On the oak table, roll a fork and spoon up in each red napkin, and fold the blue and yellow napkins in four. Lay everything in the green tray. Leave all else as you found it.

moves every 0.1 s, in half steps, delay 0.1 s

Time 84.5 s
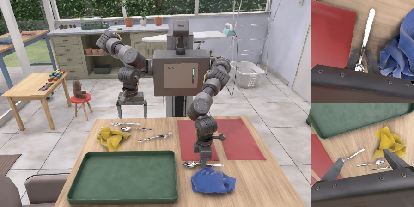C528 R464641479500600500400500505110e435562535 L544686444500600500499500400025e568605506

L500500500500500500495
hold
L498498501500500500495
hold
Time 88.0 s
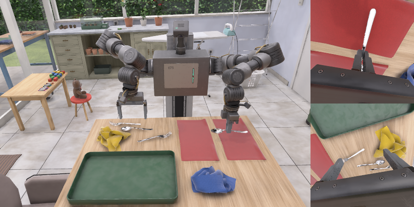C528 R464641479500600500400500505110e435562535 L585671488500600499499499400006e636581518

L526508544
L518506532
L508502516
hold
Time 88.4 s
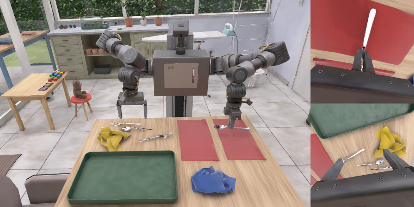C528 R464641479500600500400500505110e435562535 L591672498500600500498500400006e644581522

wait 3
L500500500
hold
hold
Re495496497 L500500500e498494494
Re493492495 Le496492493
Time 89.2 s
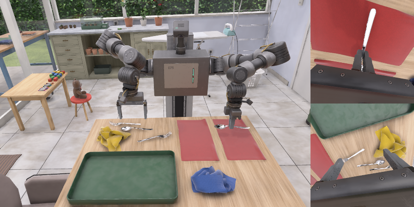C528 R464641479500600500400500505110e435562535 L591673498500600500498500400006e644581522

R500502500e492488494 Le497490490
Re492488494 Le497492490
Re491486492 L500502500e498490488
Re490484490 Le497488487
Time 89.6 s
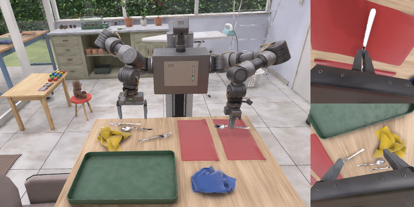C528 R465641479500600500400500505110e434560534 L591672498500600500498500400006e643579520

Re490484488 Le497488487
Re490482488 Le497486487
Re490482488 Le496486485
Re491480486 Le496486485
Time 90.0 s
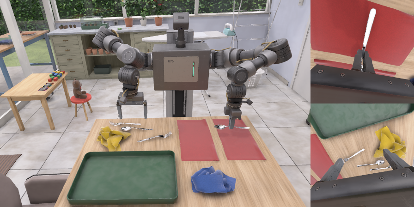C528 R465641479500600500400500505110e432556531 L591673498500600500498500400006e643576518

Re491478486 Le496486485
Re491478486 Le496486485
Re493478485 Le494484487
Re494480487 Le494486487
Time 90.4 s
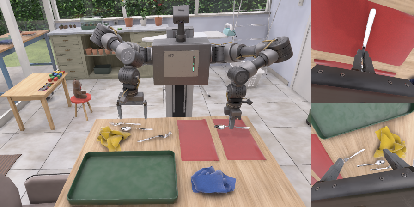C528 R465641479500600500400500505110e431552529 L591673498500600500498500400006e642573515

Re494480487 Le495486488
Re494480487 Le494486489
Re497480487 Le494486489
Re497482487 Le494488489
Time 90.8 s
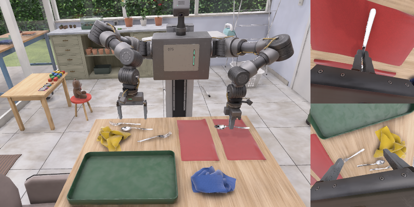C528 R464641479500600500400500505110e430548526 L591673498500600500498500400006e641570513

Re497482487 Le495488491
Re497482490 L500498500e495488494
Re498486491 Le495490494
Re499488493 Le496492495
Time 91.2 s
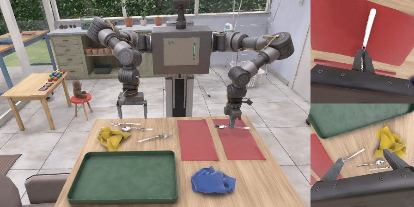C528 R465641479500600500400500505110e429544523 L591673498500600500498500400006e640568511

Re499488493 Le496492495
R500498500e501490494 Le496492495
R500498500e499492496 Le497494497
Re500492497 L500498500
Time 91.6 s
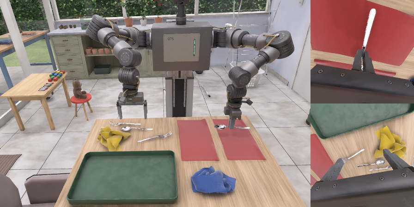C528 R465641479500600500400500505110e429542522 L591673498500600500498500400006e639566510

L500496500
hold
hold
L506500513e512512505
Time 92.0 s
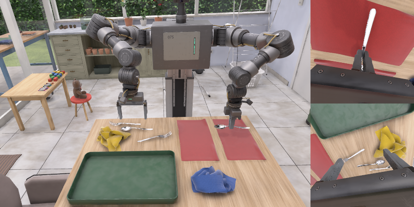C528 R465641479500600500400500505110e429541521 L591673498500600500498500400006e639566510

L510502528e525524511
L515506540
L517510546
L518516547
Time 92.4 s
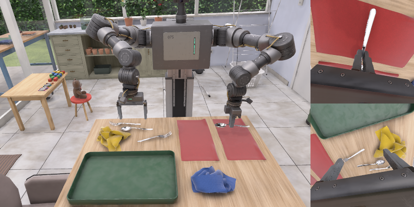C528 R465641479500600500400500505110e429541521 L593673503500600499498499400006e643569511

L517522546502500499500
L515526537
L513530531
L509532524e512534508
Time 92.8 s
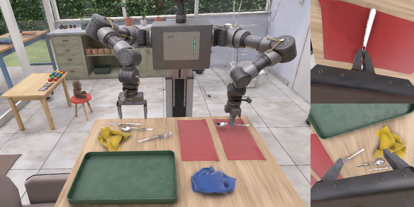C528 R464641479500600500400500505110e429541521 L597679512500600500498500400006e647574514

L506534516e510544510
L505530509e508540509
L504524505
L501512502
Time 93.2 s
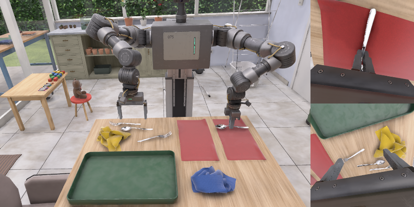C528 R465641479500600500400500505110e429541521 L598684514500600500498500400006e648580515

hold
hold
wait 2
L500498500500500500524
hold
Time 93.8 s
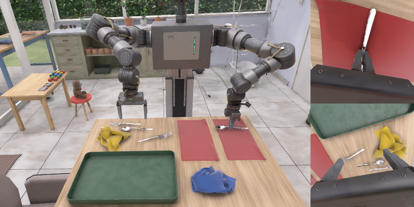C528 R465641479500600500400500505110e429541521 L598686515500600500498500400006e648582515

hold
hold
hold
hold
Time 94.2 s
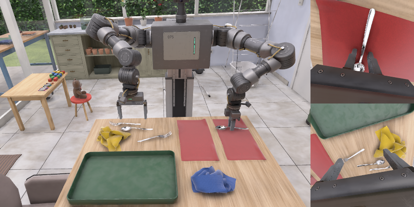C528 R464641479500600500400500505110e429541521 L598685515500600500498500400030e649582515

R499500508500494500497 L500482500
R500500516500486500491e484508506 L499460498
R499502524500480500500e475514508 L499440496
R499504530500474500494e472520507 L497434497500502500500
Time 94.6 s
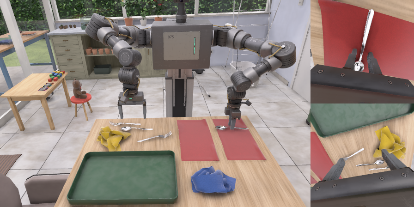C528 R465641481500600500400500501101e428541522 L598682514500600500498500400030e649579515

R497508534500470500500e471520509 L499440496500510500500
R500510534500468500493e471524509 L498452494500518500500
R500512534500468500500 L496462493500526500500
R500514534500466500494 L494468492500530500500
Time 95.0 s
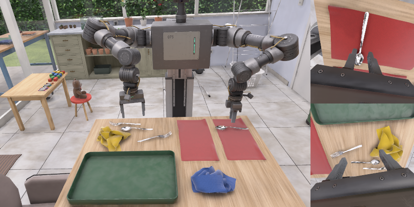C528 R464642487500600500402500482088e423546523 L598670514500600500492500400030e650571516

R498516535500466500500 L492470494502532499500
R497516534500466500493 L491472492502532499500
R497518534502468499500 L487474490500532500500
R498520533502468499493 L485478489500534500500
